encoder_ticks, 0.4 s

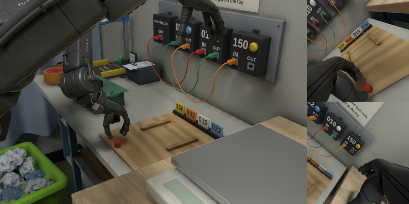R joints 138 42 -118 102 94 -68 58, 543 -170 345, 0 0 -100, 100 0 0, 81, tips 13 -10 103, 18 89 104, 3 90 105, -11 90 102, -24 88 86. L joints 110 5 -127 125 56 -75 138, 401 -1 55, 0 0 -100, -99 -15 0, 30, tips 13 -18 104, 20 -60 106, 5 -60 105, -8 -34 55, -17 -33 50. Torso joints 690. Base. Camera 75 -754 512, 47 79 -40, 86 -52 -1
3623,2521,703,3211,3121,1271,2705,81,13,-10,103,18,89,104,3,90,105,-11,90,102,-24,88,86,3297,2105,605,3469,2686,1190,3618,30,13,-18,104,20,-60,106,5,-60,105,-8,-34,55,-17,-33,50,690,0,0,2048

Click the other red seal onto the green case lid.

3622,2521,703,3211,3121,1271,2705,81,13,-10,103,18,89,104,3,90,105,-11,90,102,-24,88,86,3297,2109,603,3472,2682,1192,3618,29,13,-18,104,20,-60,106,5,-61,105,-8,-34,55,-18,-33,49,690,0,0,2048
